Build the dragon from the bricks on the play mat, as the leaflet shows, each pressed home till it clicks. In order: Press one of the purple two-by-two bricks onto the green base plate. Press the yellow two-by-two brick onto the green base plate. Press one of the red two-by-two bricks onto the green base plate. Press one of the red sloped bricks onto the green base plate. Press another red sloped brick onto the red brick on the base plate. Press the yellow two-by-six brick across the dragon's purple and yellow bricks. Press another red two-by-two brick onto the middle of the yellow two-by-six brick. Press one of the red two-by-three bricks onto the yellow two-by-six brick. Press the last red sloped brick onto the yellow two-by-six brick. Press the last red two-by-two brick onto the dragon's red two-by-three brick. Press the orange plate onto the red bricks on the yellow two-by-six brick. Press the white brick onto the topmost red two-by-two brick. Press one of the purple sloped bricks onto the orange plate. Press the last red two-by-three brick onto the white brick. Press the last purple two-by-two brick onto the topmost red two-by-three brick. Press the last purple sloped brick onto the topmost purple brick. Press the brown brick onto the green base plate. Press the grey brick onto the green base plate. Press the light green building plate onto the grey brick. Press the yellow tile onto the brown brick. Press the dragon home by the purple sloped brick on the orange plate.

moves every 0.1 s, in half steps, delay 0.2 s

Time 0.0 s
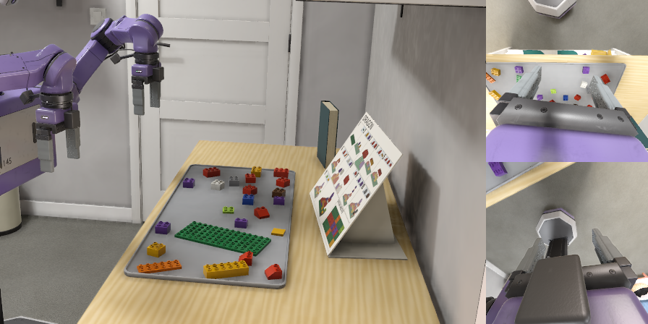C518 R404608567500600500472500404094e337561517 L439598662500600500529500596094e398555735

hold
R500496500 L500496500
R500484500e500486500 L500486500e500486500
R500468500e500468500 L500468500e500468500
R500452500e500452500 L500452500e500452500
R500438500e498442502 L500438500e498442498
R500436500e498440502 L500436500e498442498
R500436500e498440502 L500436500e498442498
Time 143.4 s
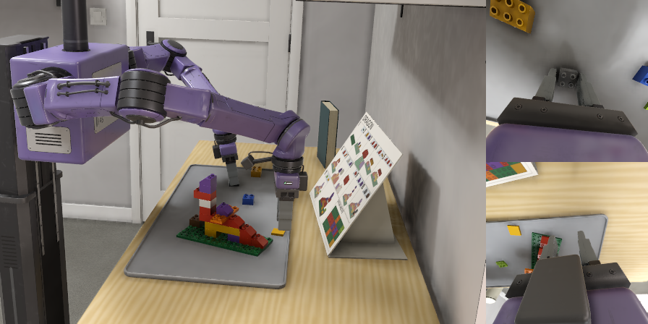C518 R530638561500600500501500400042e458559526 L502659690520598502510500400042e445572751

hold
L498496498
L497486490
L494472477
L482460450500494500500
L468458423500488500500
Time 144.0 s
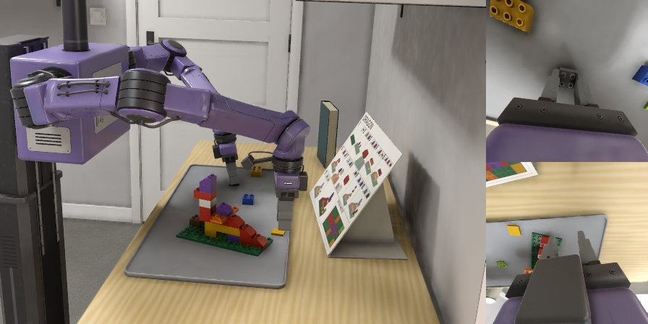C518 R530638561500600500501500400042e458559526 L501659690520598502510500401031e445572751

L454460400500478500500
L443464387500470500500
L435468380500466500500
L429474378500464500500e608486408
L428478376500464500500e609494392
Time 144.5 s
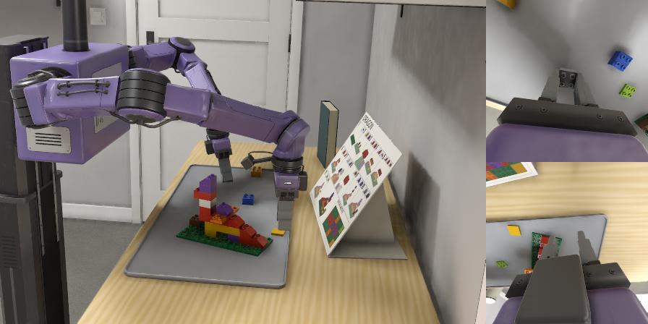C518 R530638561500600500501500400042e458559526 L495651675520598504520500402031e455568745

L426482376500464500500
L428484374498464500500
L430488374498464500500
L432490370498464500500
L434492370498464500500
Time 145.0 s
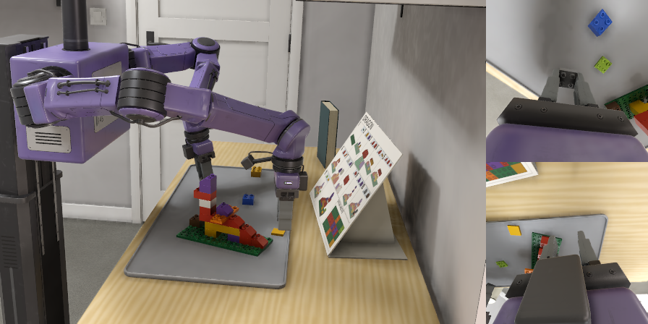C518 R530638561500600500500500400042e458559526 L482647652519598509542501409031e477566723

L438496367498464500500
L445500365498464500500
L455506362500464500500
L465514363500464500500
L486524369498464500500
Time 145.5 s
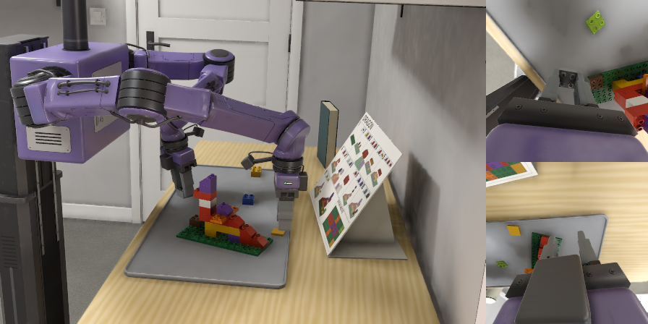C518 R530638561500600500501500400042e458559526 L468645623516598514565500424031e488571691

L509534382498464500500
L531540410498464500500
L545544439498466500500
L543538465498470500500
L537530483498478498500
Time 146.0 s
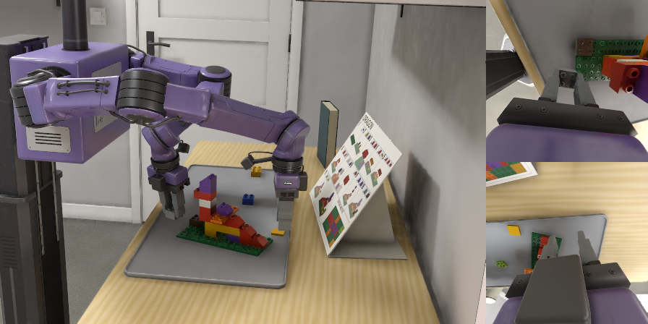C518 R530638560500600500500500400042e458559526 L465650597512598518583501444031e485579665

L525518494498486498500
L512510499
hold
hold
hold
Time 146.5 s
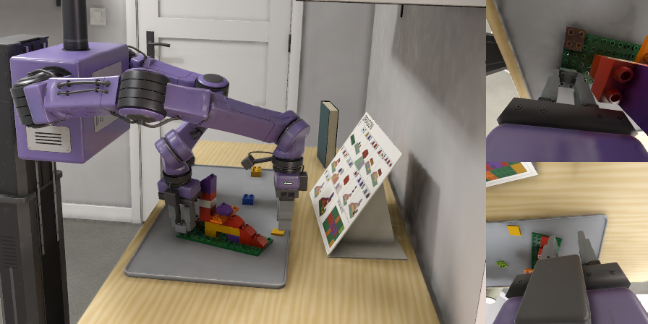C518 R530638561500600500501500400042e458559526 L472655593509598519590500457031e484584662

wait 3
L502504502
L502508502
L500510502
L500508502
L502506502
L504506502
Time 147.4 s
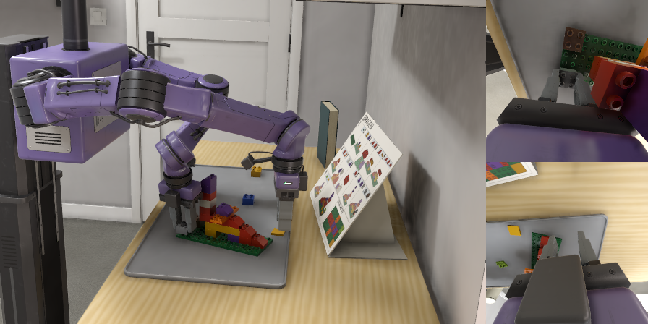C518 R530638561500600500501500400042e458559526 L472657593509598519590500457031e484584663

L502510502
L500518502
L500524502
L500528502
L500526502
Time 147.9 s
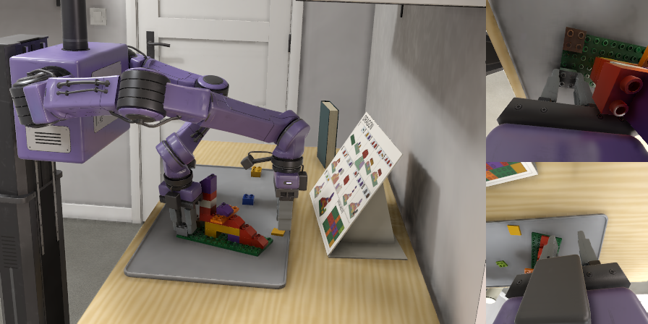C518 R530638561500600500500500400042e458559526 L472657593509598518590500457031e484585663

L500526502502500502500
hold
hold
hold
R503498510500502502500 L500516502
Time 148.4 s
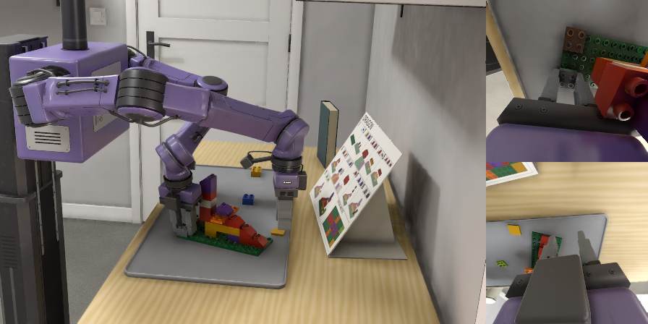C518 R530638561500600500501500400042e458559526 L472658593509598519590499457031e483586663

R502494522500504504500 L500508500
R503490540500508506500 L500506500
R502490556501510508500 L500504500500500502511
R502492570501512508500e522502548
R502496580501512508500e526506556 L500502500
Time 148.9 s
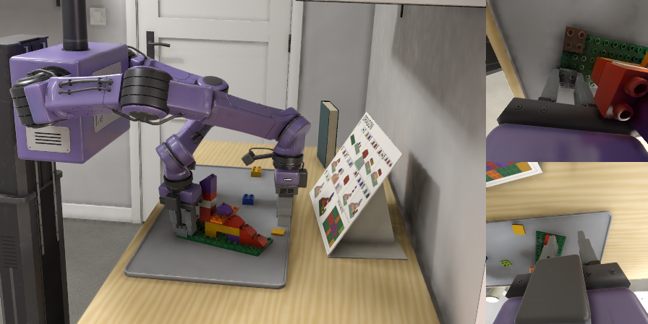C518 R530637565498600500498500400042e459558529 L472658593509598519590500457031e483586663

R501500584501512508500e527512560
R501504586501512510500e525514566 L500496500
R499512584501512510500e527522568 L498484498
R499520584501512510500 L496466496
R500528580501512508500 L487446485502508498500
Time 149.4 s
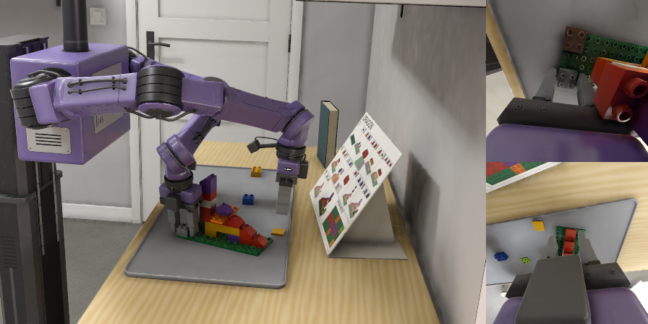C518 R531637579492600501490500400042e464559540 L472658593509598519590500457042e484586663

R500536576501512508500 L478432480504518498500
R499546566501512508500 L467438507506532496500
R500554552501512508500 L462454547506540496500
R499554538503512508500 L477474588506546494500
R500550524501512508500 L497486610506548494500
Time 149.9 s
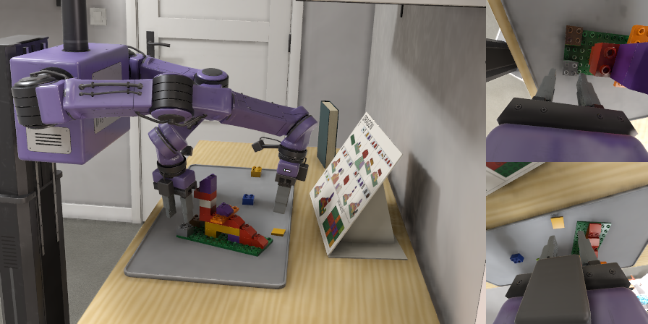C518 R531644596485599503481500402042e468565554 L468647592512597520585500447042e484579660

R499540512502510506500 L519490618509550493500
R498528504502506504500 L535492617509550493500
R498516502502504502500 L549492610509550493500
L562494605507548493500
L574498598507548493500
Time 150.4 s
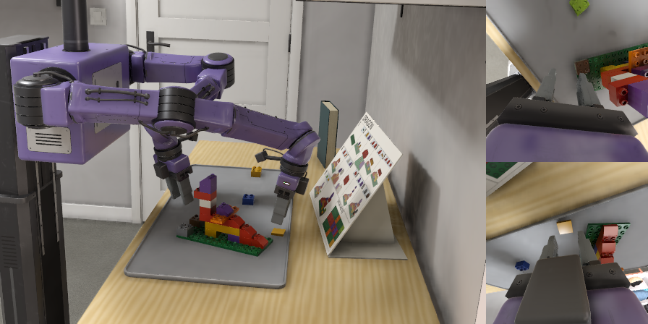C518 R530652600480598505474500403042e469574563 L470644613523596518562499422042e488571676

L583506587507548491500
L591516569505550490500
L590528553505550490500
L580534534503550490500
L567536519503548490500
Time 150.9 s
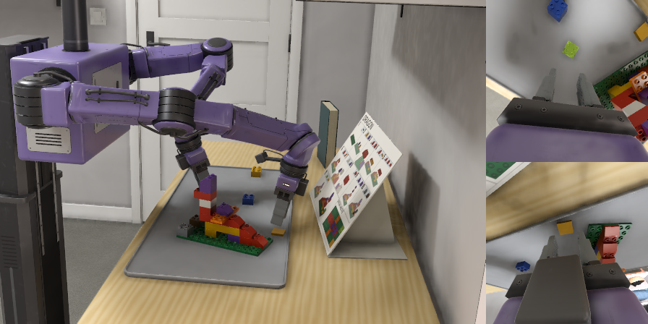C518 R530653601480598506473500404042e469575563 L486645631534593511532500405042e486563699

L550530508501540490500
L534524503501530492500
L518514499500518496500
hold
hold
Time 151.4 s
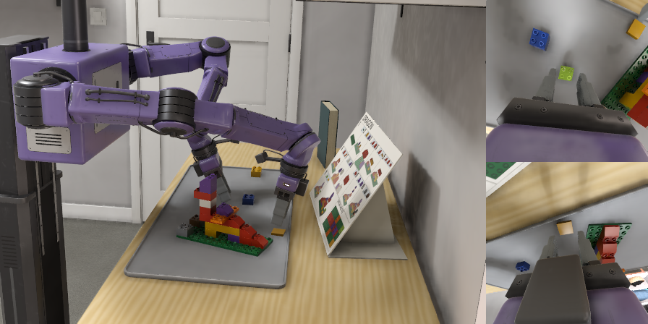C518 R530653601480598506473500404042e469575563 L497651635542591501503500400042e484564708

hold
hold
L502512500500502500500
L506524500500504500500
L506536500
L504540500
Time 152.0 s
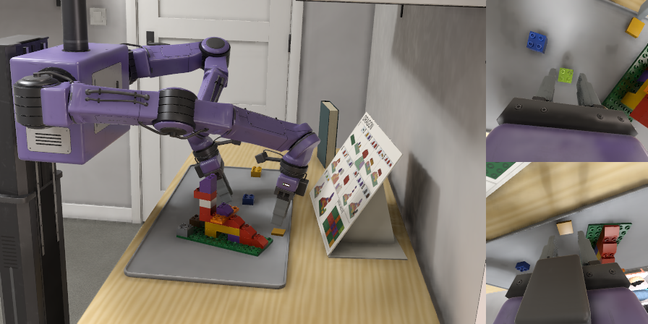C518 R530653600480598506473500404042e469575563 L498652635542591500500500400042e484564708

L500536500498502500500
R500500500 L500526500
hold
L500506500500500500460
L500500500500500500460
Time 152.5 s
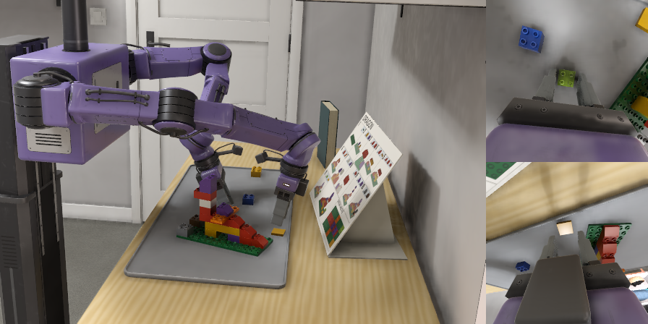C518 R530653600480598506473500404042e469575563 L499660635542591499498500400042e484568708

L500498500500500500460
hold
L500496500
L496482500500504500500
L492466499500508500500
L475446492500514500500
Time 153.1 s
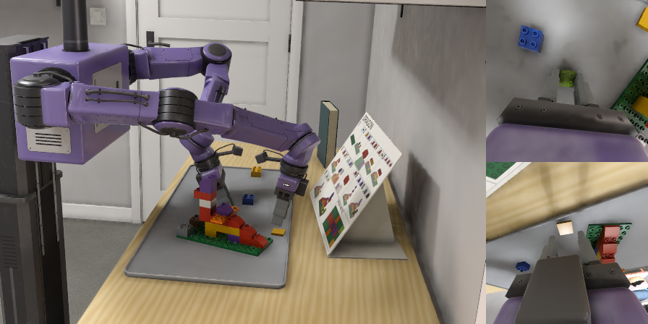C518 R530653601480598506473500404042e469575563 L499660635542591499498500400031e484568708

L455434480500516500500
L431434458500520500500
L419444439502520500500e513462439
L414460419502522500500
L417474405500522500500
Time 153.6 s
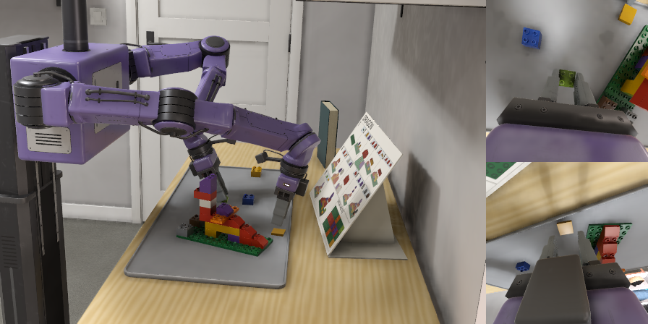C518 R530653601480598506473500404042e469575563 L493650632542591495489499401031e483562709

L424488396500522500500
L433498388500520500500
L445508387500520500500
L459516388498522502500
L476524404498522502500
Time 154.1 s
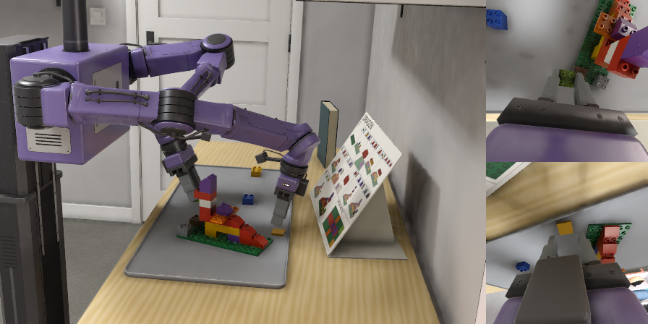C518 R530653601480598506473500404042e469575563 L477644614541590490475501403031e487560688

L488530423498522502500
L498532448498518500500
L505528468498514500500
L505518484
L504508494500504500500
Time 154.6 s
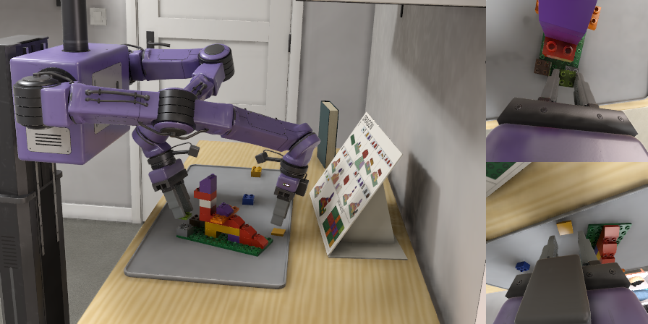C518 R530653600480598506473500404042e469575563 L471649595539591484461500408031e487565671

hold
hold
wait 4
L500504498
L500508496500502500500
L500510496
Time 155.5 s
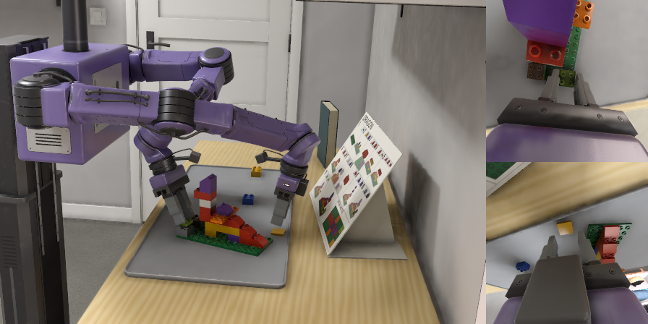C518 R530653601480598506473500404042e469575563 L472651593538591482458500409031e487567670

L500508498
L502506500
L504504502
L504510502
L502518500
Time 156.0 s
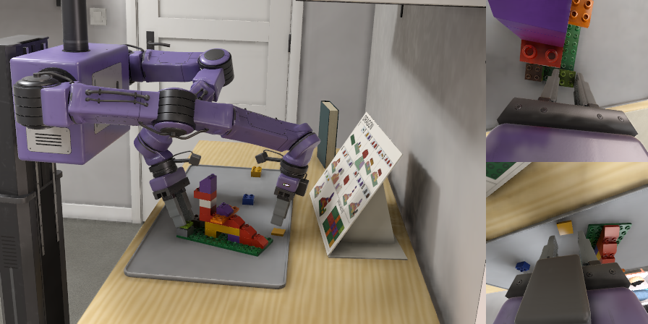C518 R530653601480598506473500404042e469575563 L472653592538591482457500410031e487568669

L504524500
L504528498
hold
hold
hold
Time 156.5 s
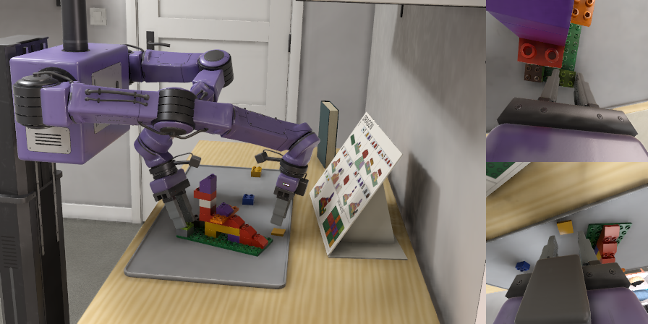C518 R530653601480598505473500404042e469575563 L472654592538591482457500410031e487568669

hold
R502514500 L502514500
R502526502 L500506502
R502540502 L500502502
R502542502 L500500502500500500511
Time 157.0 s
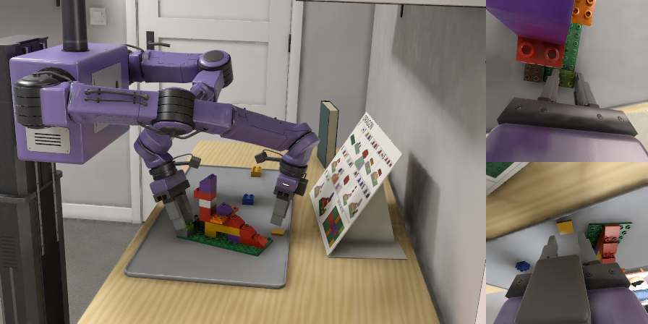C518 R530653601480598506473500404042e469575563 L472654592538590482457500410031e487569669

R502536502
R500526502 L500498500
R500516500
R500508500500500500460 L500494500
R500502500500500500460 L498480502
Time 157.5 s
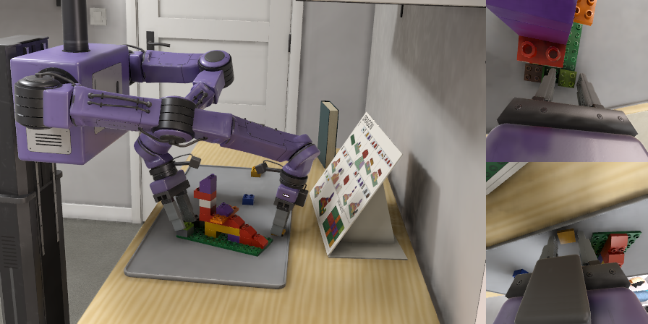C518 R530660601480598506473500404042e468580567 L472654593538590482457500410042e487569669

R500500500500500500460 L497460508
R500498500500500500490 L494440528502500502500
R500498500500500500490 L494430554504500506500
R500490500500500500490 L503430585503500508500
R500482504500498500500 L518438608505500510500
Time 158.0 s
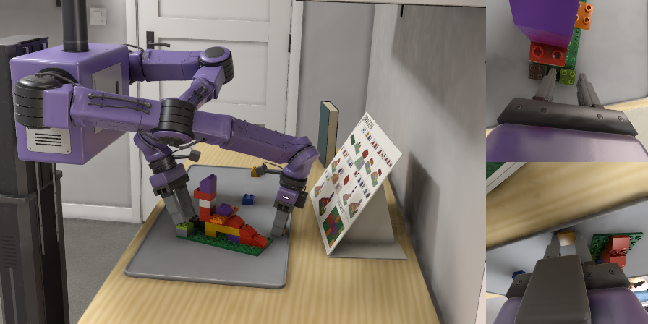C518 R530661601480598506473500404031e468581567 L472650593538590482457500410042e487565671

R499470512500494500500 L534450621507500513500
R496462524500486500500 L548462626507500513500
R489458533500478500500 L562474623507500513500
R483458541500470500500 L573482618507498513500
R474462544500468500500e502474504 L583490613507498515500
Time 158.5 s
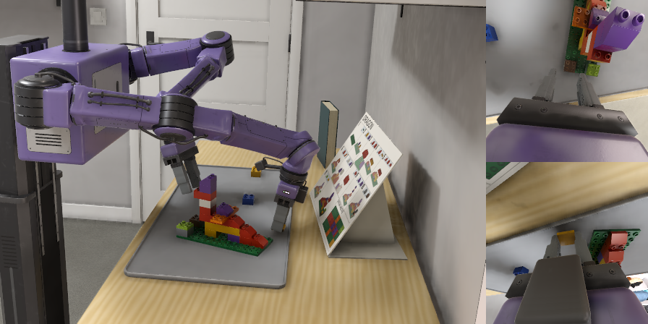C518 R530657603480598505476500403031e468578567 L476637614532594485457500410042e486557696

R468466544500466500500e502476498 L592492606507500515500
R462472543500466500500 L601496598507500513500
R457474541500464500500 L605498593507500513500
R453478540500464502500 L610502585507500513500
R449482536500464502500 L614504581507500513500
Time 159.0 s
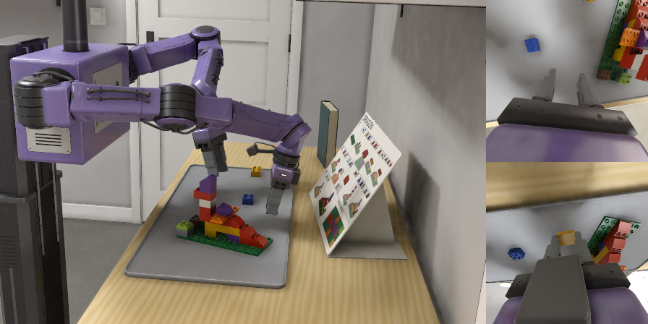C518 R525650611479598500498500400031e469573567 L493634637523597489457500410042e475556723

R445486534500466502500 L619506574507500513500
R442488527500466500500 L623506570507500511500
R438490523500466500500e500476480 L623508564507500513500
R436492517500464500500 L624508560507500511500
R435494513500464502500 L620510554505500510500
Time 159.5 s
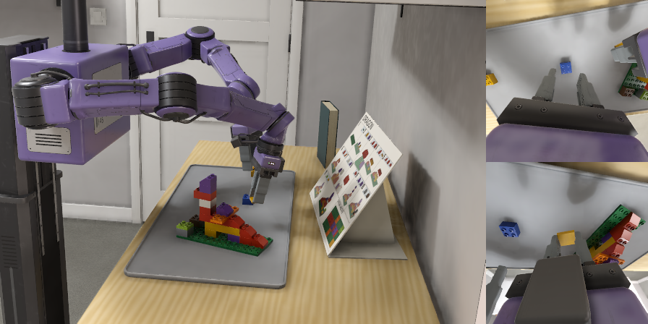C518 R515646619480598495523500403031e469566566 L516635653514599493457500410042e472558728

R435496507500464502500 L614510549505500510500
R434498501500466502500 L599510544505500510500
R434500497502466500500 L581508537507500511500
R433502489500466500500e497486468 L558508527505500508500
R435504485500464500500e497494466 L541506517504500506500
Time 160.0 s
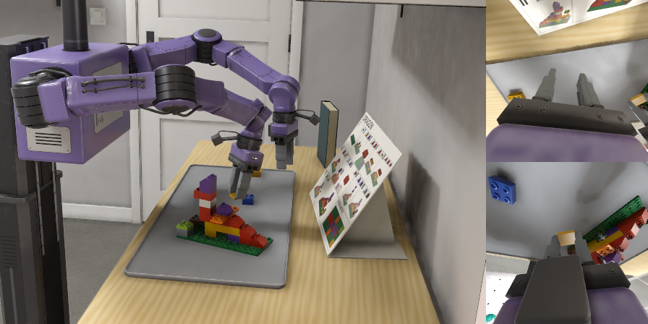C518 R502645621482598490547500412031e468562561 L540637665505600497457499410042e478559720

R435506479500464502500
R440508475500464502500
R442512469500466502500 L502500500502500500500
R445514465500466500500 L500500500
R451518462500466500500
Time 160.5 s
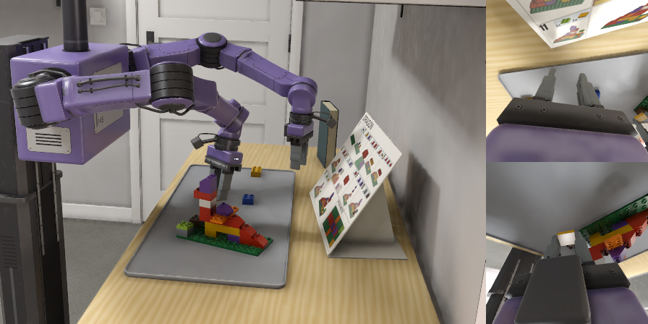C518 R489646618485598486567500426031e467559554 L549638669500600499457499410042e481561713

R459520461500464500500
R469522463500464500500e495510465
R478520468500466500500e496516472
R488518475500472500500e498516480
R493512483500478500500e499512488
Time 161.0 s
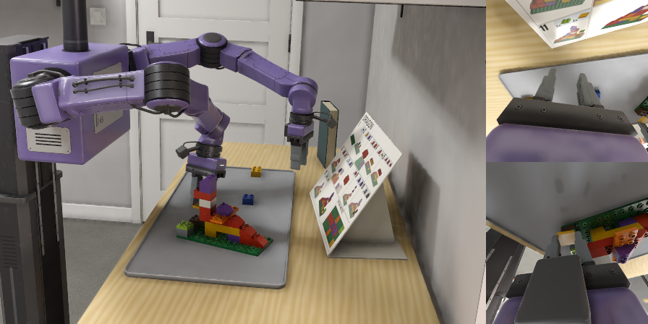C518 R479649611489598483583500445031e466559547 L549638669500600500457500410042e481561713

R497508492
hold
hold
hold
hold
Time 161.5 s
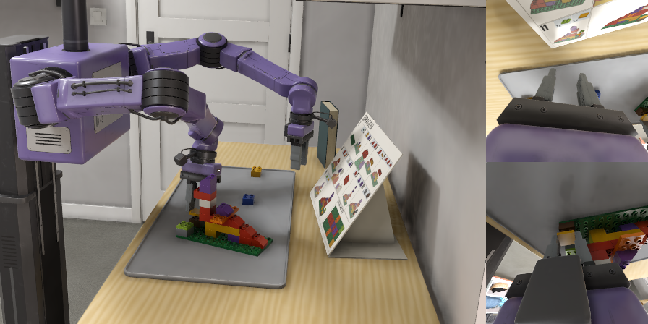C518 R478652607491598482591500457031e466561544 L549638669500600500457500410042e481561713

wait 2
R500504496
R500510494498500500500
R500512494
R502510496
hold
R504504500
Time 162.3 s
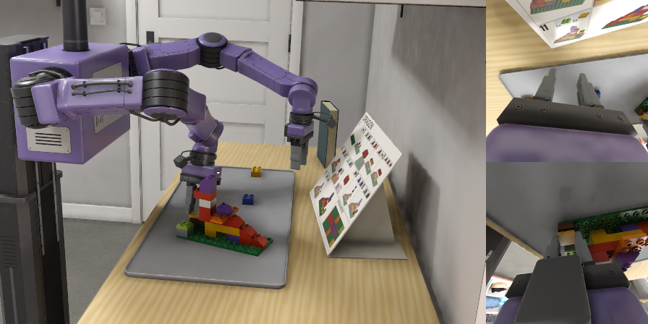C518 R478653607491598481591500457031e466562544 L549638669500600500457500410042e481561713

R502510500
R500516500
R498522498
R498524498
hold
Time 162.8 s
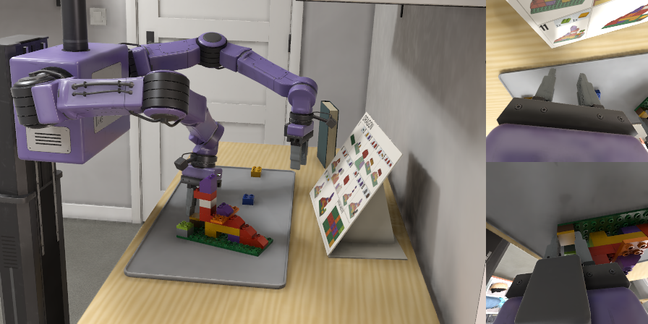C518 R478655607491598481591500457031e466562545 L549638669500600500457500410042e481561713

R498524496
hold
hold
hold
R498514498
R498506500
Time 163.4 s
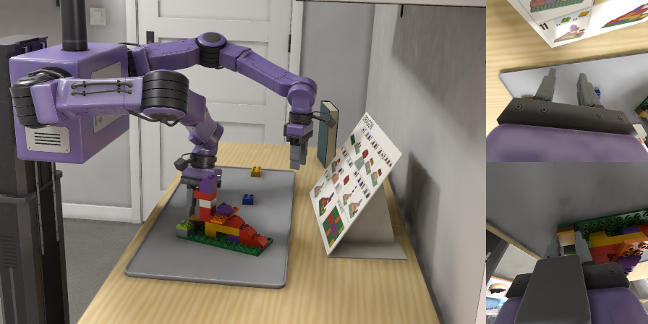C518 R478655607492598481591499458031e466562545 L548638669500600500457500410042e481561713

R498500500e500508498
R498498500500500502511e500506498
L500498500
hold
R500498500
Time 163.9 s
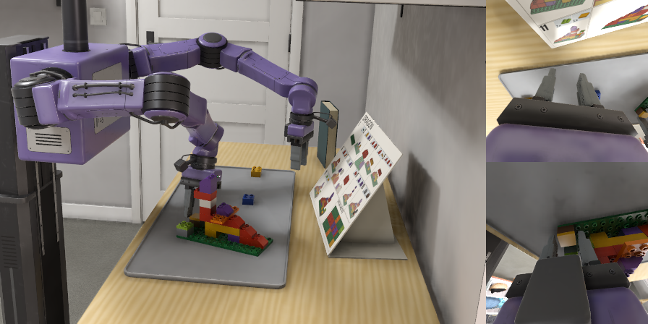C518 R478656607491598481591500458043e466563545 L549638669500600500457500410042e481561713

hold
R500498500
R500496500
R500484502
R504470506500502500500
R516456525500510500500
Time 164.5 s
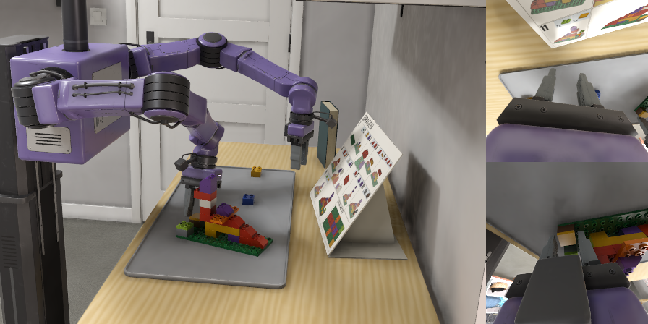C518 R478655607491598481591500458042e466563544 L549638669500600500457500410042e481561713

R533450545500518500500
R549446562500530500500e508482555
R565446571500540500500e507486563
R573446572500548500500e507492569
R581448569502550498500
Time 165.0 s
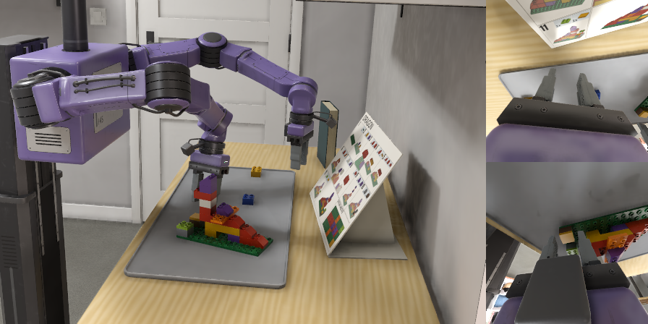C518 R483646614489598482585500448042e467558549 L549638669500600500457500410042e481561713

R588450559502550498500
R595452548500550498500
R602456530500550498500e501512566
R606460510500550498500e500518556
R598468478502550498500e504520528
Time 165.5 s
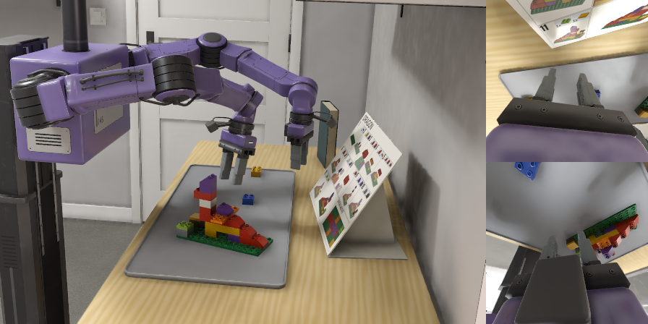C518 R501636626483598487562500421042e467557564 L549638669500600500457500410042e481561713

R587474447500550498500
R559486416500550498500
R532494398500550498500
R501502390500550500500e494474393
R477508390500550500500
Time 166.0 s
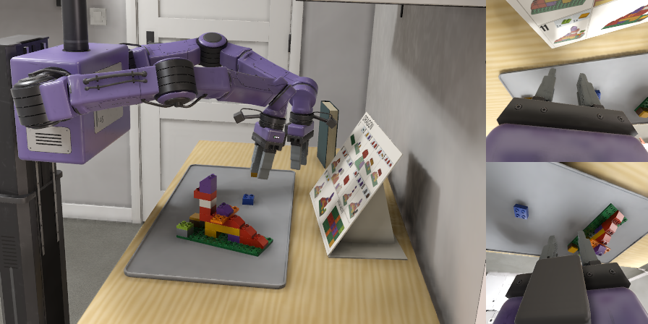C518 R518630619480598494531500405042e468560569 L549638669500600500457500410042e481561713

R454512396500550500500
R437516405500550500500
R424518420500550500500
R419518435500550500500e456466402
R421516454500550502500e458474420
